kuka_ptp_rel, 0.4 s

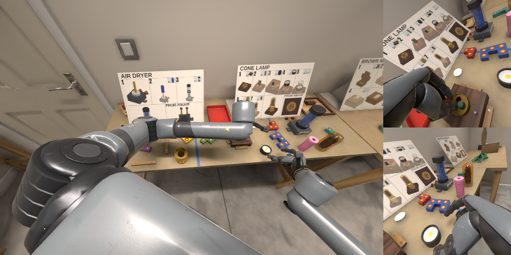R joints 8 65 -47 124 -4 -51 139, 534 -186 53, 42 57 -71, 74 -67 -10, 43, tips 17 6 123, 27 87 125, 6 44 75, -13 41 67. L joints 43 30 -56 107 19 -84 67, 572 4 87, 0 -1 -100, -100 5 0, 5, tips 17 -35 123, 24 -57 124, 6 -57 124, -14 -43 56. Torso joints 699. Base. Head 28 52. Camera 116 36 587, 54 29 -79, 48 -88 0

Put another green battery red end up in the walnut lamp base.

R: GRIP(42.9)
L: PTP_REL {A1 -0.67, A2 -0.21, A3 -0.64, A4 -0.93, A5 -0.88, A6 1.23, A7 0.18}
L: GRIP(0.0)
